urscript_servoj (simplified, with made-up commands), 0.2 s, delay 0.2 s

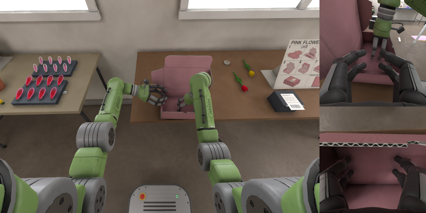R joints -2 6 38 66 46 -129 -43, 575 -176 779, 14 1 -99, -3 100 1, 101, tips 18 -58 146, 18 59 147, -18 58 146, -18 -58 146. L joints 1 10 64 8 103 -104 25, 587 -25 869, 4 -94 -35, -100 -4 0, 30, tips 18 23 146, 18 -23 146, -18 -23 146, -18 23 146. Torso joints 629. Base. Head 0 55. Camera 102 0 1465, 57 0 -82, 0 -100 0
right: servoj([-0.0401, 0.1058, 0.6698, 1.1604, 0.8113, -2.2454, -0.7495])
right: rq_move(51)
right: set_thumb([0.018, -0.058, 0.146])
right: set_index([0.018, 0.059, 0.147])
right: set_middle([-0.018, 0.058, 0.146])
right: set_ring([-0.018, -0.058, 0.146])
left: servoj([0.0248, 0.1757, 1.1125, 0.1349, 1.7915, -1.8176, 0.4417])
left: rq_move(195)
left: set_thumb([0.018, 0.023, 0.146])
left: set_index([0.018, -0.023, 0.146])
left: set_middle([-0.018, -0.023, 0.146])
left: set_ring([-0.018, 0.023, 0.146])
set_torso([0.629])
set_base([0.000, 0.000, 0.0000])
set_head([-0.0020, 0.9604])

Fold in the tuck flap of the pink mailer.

right: servoj([-0.0481, 0.1041, 0.6418, 1.1665, 0.7690, -2.2029, -0.7676])
right: rq_move(82)
right: set_thumb([0.019, -0.055, 0.147])
right: set_index([0.018, 0.054, 0.148])
left: servoj([0.1025, 0.0718, 1.3185, 0.1498, 1.9158, -1.9096, 0.5851])
left: rq_move(182)
left: set_thumb([0.018, 0.026, 0.146])
left: set_index([0.018, -0.026, 0.146])
left: set_middle([-0.018, -0.026, 0.146])
left: set_ring([-0.018, 0.027, 0.146])
set_base([0.000, 0.000, 0.0006])
